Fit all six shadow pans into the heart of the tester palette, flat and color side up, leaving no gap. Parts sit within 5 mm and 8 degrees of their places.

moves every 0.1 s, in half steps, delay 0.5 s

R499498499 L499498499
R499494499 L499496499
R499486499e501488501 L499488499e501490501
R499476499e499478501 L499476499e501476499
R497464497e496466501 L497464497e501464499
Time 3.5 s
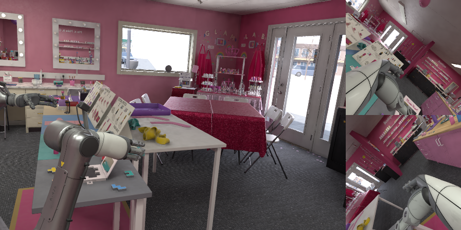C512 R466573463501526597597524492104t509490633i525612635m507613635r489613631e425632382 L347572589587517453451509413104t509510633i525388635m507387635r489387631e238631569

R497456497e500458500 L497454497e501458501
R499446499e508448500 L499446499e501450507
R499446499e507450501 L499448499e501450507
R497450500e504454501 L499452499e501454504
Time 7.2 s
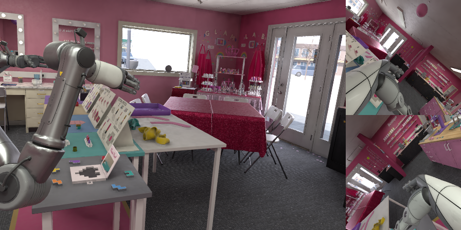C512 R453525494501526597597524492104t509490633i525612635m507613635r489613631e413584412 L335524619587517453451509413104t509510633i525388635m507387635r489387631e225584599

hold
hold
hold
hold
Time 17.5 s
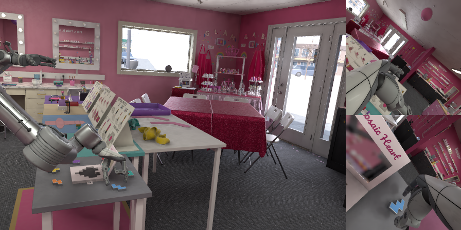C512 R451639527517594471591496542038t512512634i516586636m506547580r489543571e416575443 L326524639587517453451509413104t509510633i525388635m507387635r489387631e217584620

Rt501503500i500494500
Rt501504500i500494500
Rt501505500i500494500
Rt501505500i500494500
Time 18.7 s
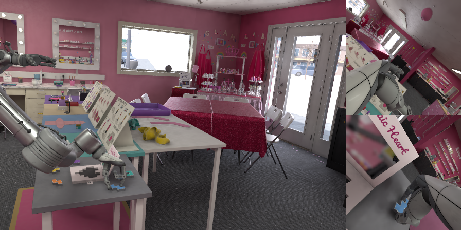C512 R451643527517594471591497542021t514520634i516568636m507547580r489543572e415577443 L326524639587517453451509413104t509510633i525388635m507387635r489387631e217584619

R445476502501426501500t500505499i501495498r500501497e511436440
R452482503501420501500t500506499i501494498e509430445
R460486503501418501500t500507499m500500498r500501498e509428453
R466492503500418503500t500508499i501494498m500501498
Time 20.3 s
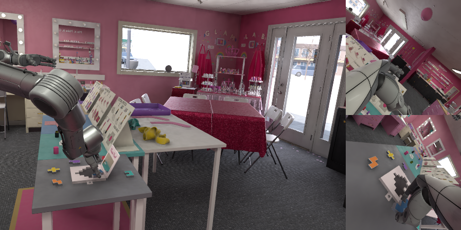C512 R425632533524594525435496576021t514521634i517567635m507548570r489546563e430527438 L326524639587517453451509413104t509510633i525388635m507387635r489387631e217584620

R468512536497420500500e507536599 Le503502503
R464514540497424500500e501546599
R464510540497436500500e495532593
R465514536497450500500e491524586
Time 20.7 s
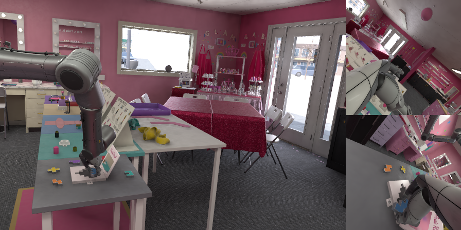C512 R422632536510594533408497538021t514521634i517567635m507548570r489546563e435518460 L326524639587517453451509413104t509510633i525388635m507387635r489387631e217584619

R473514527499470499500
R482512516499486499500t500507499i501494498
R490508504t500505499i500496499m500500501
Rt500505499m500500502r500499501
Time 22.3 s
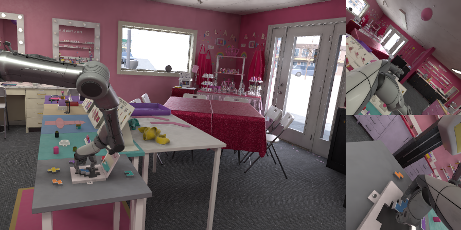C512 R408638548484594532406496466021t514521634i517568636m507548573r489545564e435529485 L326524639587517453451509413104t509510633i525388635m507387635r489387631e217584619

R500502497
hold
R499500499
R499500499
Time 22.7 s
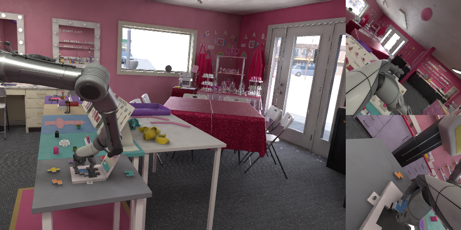C512 R408639548484592534406496467021t514521634i517568636m507548573r489545564e435530484 L326524639587517453451509413104t509510633i525388635m507387635r489387631e217584619

hold
hold
Rt500502500i500497500
Rt500501500i501500500
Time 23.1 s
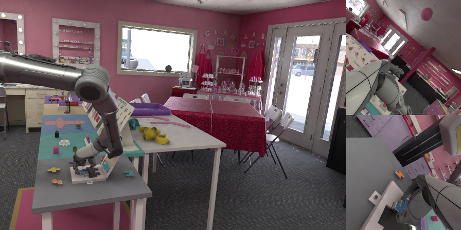C512 R408640548484592534406496467021t514521634i517568636m507548573r489545564e435531484 L326524639587517453451509413104t509510633i525388635m507387635r489387631e217584619

Rt500499500i500501500
hold
Rt500499500i500502500
Rt500499500
Rt499495500i499507500
Rt499497500i499512500m500500502r500499503
Rt500499500i499514500r500499505
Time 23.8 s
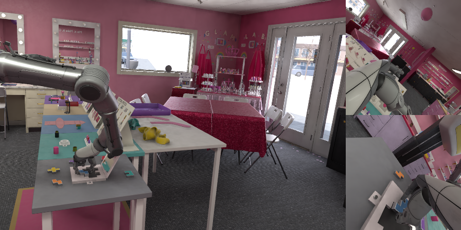C512 R408640548484592534406496467023t513519635i517569636m507548573r489545564e435531484 L326524639587517453451509413104t509510633i525388635m507387635r489387631e217584619

Rt501502499i500511499m500501504r500499505
Rt501503500i500501500m500499505
Rt501504500i500497500r500500502
Ri500496500
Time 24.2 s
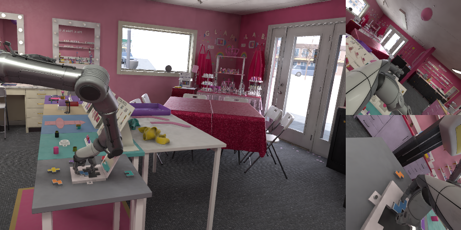C512 R408640548484592534406496467028t513516635i517573636m507548573r489545565e435531484 L326524639587517453451509413104t509510633i525388635m507387635r489387631e217584619

Rt501503500m500500501
Ri500499500
R499490501t499496500i500505500
R500474506t499492500i500508501
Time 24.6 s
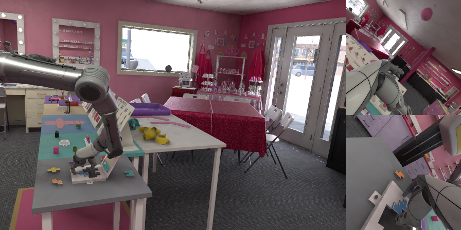C512 R408640548484592534406496467031t513518634i516583635m507547578r489543570e435531484 L326524639587517453451509413104t509510633i525388635m507387635r489387631e217584619

R502460530500510500500t498489499i500511500
R506454568500528500500t498489500i500511500
R505458589500548500500t499491500i500509500
R504468590500564500500i500505500
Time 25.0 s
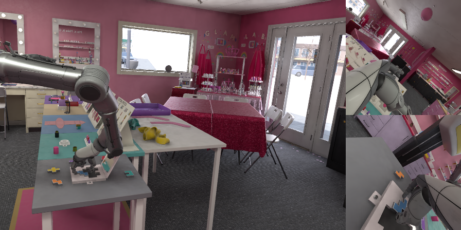C512 R408639548484592534406496467028t514520634i516581635m507547580r489544571e435531484 L326524639587517453451509413104t509510633i525388635m507387635r489387631e217584619

R502476581501574499500
R499484566501578499500
R499490555503582500500
R499496550504584499500
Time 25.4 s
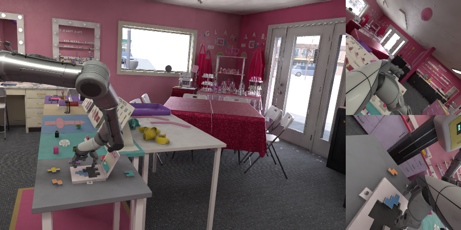C512 R409631560491593536401496486048t511507634i516595636m507547580r489544571e435527486 L326524639587517453451509413104t509510633i525388635m507387635r489387631e217584619

R499502550503582497500
R498508554501582499500
R499514561501582499500
R502520572501578499500
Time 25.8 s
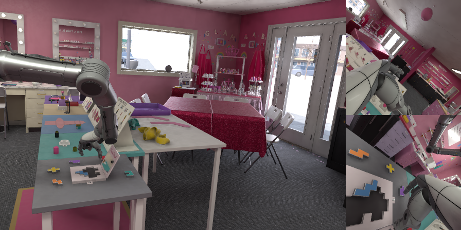C512 R410628575509593535406496533051t511505634i516597636m507547580r489544571e435527484 L326524639587517453451509413104t509510633i525388635m507387635r489387631e217584619

R514524578503568497500
R522528575503552497500
R522526558503532497500
R515524534503516497500
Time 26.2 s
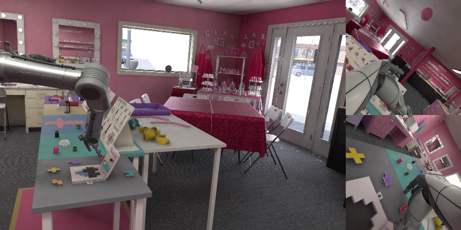C512 R411629586528593523442497581051t511505634i516597636m507547580r489544571e434534488 L326524639587517453451509413104t509510633i525388635m507387635r489387631e217584619

R509516514
hold
hold
R499500499500500500500
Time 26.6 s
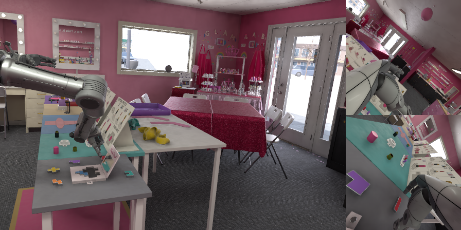C512 R415634602535593509482497598051t511505634i516597636m507547580r489544571e428544502 L326524639587517453451509413104t509510633i525388635m507387635r489387631e217584619

hold
R500498497
R501506496t500502500i500497500
R501520496t501504500i500496500
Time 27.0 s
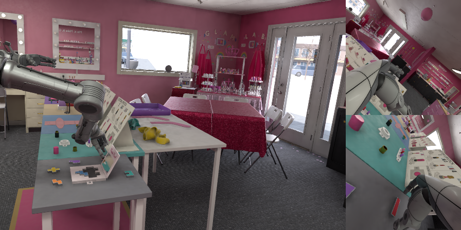C512 R416637605537593509487496599051t511505634i516597636m507547580r489544571e427547504 L326524639587517453451509413104t509510633i525388635m507387635r489387631e217584619

R500528497i500495500
R501522499t501504500i500495500
R499512499t501504500i500495500
Ri500495500
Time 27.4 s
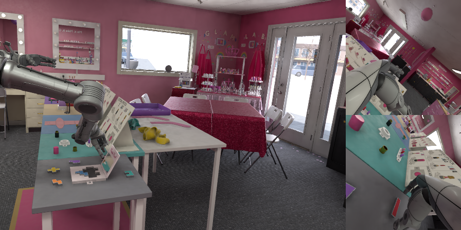C512 R416638605537593508487496599050t511505634i516596636m507547580r489544571e427547504 L326524639587517453451509413104t509510633i525388635m507387635r489387631e217584619

Rt501503500i500495500
Ri500495500
Rt501503500i500495500
Ri500495500
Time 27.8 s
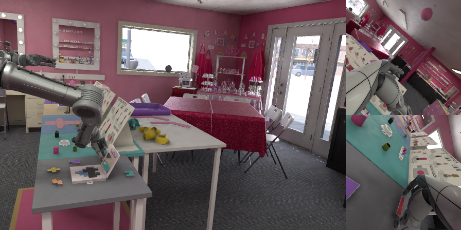C512 R417643605537593508487497599043t512509634i516591636m507547580r489544571e425551504 L326524639587517453451509413104t509510633i525388635m507387635r489387631e217584619

Ri500495500
Rt501503500i500495500
Rt501504500i500495500
R500494497t500501500i500498500
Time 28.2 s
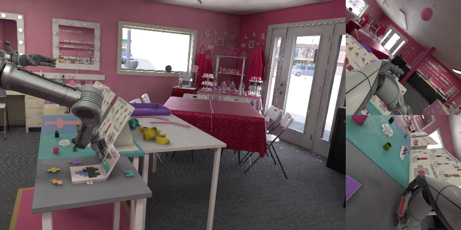C512 R416643605537593508487497599038t512511634i516584636m507547580r489544571e425551504 L326524639587517453451509413104t509510633i525388635m507387635r489387631e217584619

R500484494t500506500i501494499m500500498r500500498
R494470477t500507500i501493499m500500496r500500497
R483462452500498500500t501509499i501491498r500500497
R479458424499494499500t500509499m500500497r500500497
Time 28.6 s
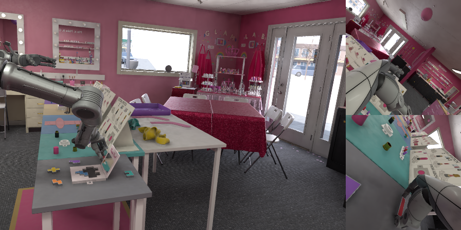C512 R416643605537593508487497599034t512512634i516579636m507547580r489544571e425551504 L326524639587517453451509413104t509510633i525388635m507387635r489387631e217584619

R482460401500488500500t500508499m500500497r500500497e530460423
R489470388500482500500t500508500m500500497r500500497
R499486381500478500500t500508500m500500497r500501497
R506500380499478501500t500508500m500500497
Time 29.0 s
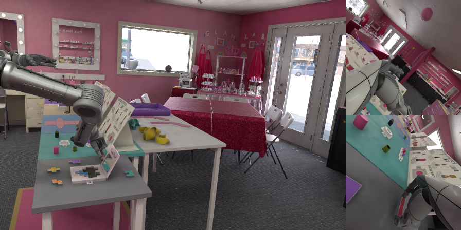C512 R414637599537593509485496599033t512513634i517578635m507547576r489544568e428548500 L326524639587517453451509413104t509510633i525388635m507387635r489387631e217584619

R510512384499482501500
R509518397499488501500i500493499m500501498r500501498
R506520414499492501500
R502518438
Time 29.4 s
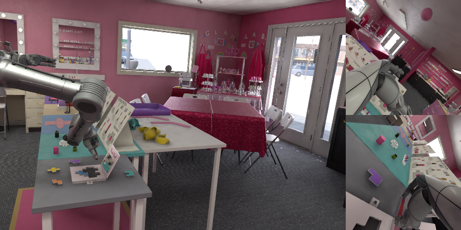C512 R412631576536592514472496596033t512513634i517577635m507547572r489544564e434541479 L326524639587517453451509413104t509510633i525388635m507387635r489387631e217584620

R500516463500498500500t501509499
R498512482
R499506493
R500502497
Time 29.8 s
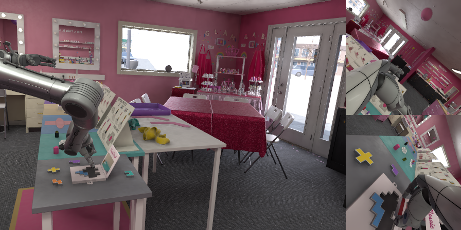C512 R414634557535592517465496594034t512513634i516578635m507548570r489545562e433541458 L326524639587517453451509413104t509510633i525388635m507387635r489387631e217584620

hold
Rt500508500i501492499
hold
Rt500508500
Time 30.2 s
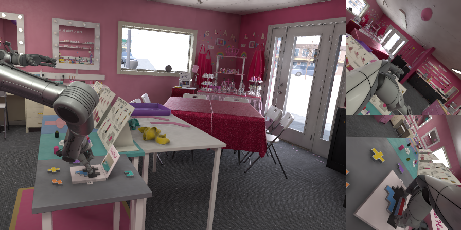C512 R414637552534592517464496593033t512513634i516578635m507548570r489545562e432543453 L326524639587517453451509413104t509510633i525388635m507387635r489387631e217584620

Rt500508499
Rt500508499
Rt500508499
Rt500508500
R497498500t500508500
R497498503t500508500e504492518
R496500504499500499500t500509499e504494518
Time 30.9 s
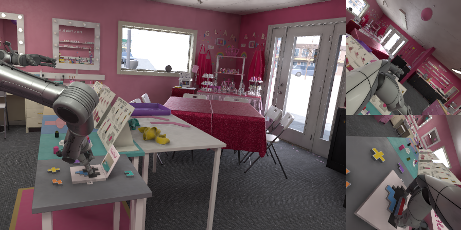C512 R414637552534592517464496593034t512513634i516578636m507548570r489545562e432543453 L326524639587517453451509413104t509510633i525388635m507387635r489387631e217584620

R497504503t500508499
R497506500t500508499
R500504497t500508499
R499504496t500508500
Rt500508500
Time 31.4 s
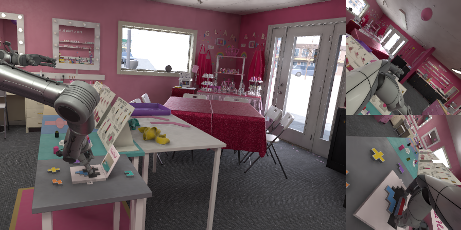C512 R413638553535592516464497593033t512513634i516578636m507548570r489545562e433542455 L326524639587517453451509413104t509510633i525388635m507387635r489387631e217584620

R497502497t500508500
R497502497t500509499
R497504497t500508499
R499504499t500508499
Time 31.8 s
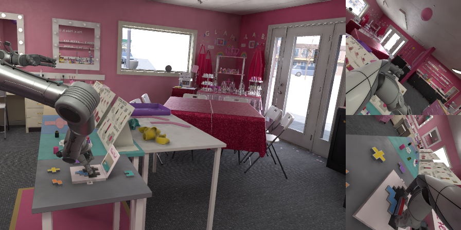C512 R413639553535592516464497593034t512513634i516578636m507548570r489545562e432543455 L326524639587517453451509413104t509510633i525388635m507387635r489387631e217584619

R499504499t499508499
Rt499508500
Rt499508500
Rt499508500
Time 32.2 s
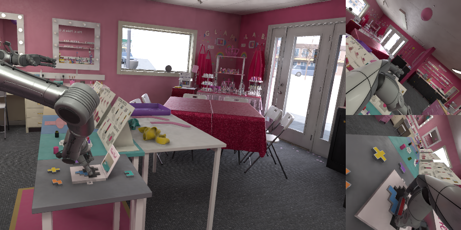C512 R413640553535592516464497593033t512513634i516578636m507548570r489545562e432544455 L326524639587517453451509413104t509510633i525388635m507387635r489387631e217584619

Rt499509499
Rt499509499
Rt499508499
Rt500504500i501496500
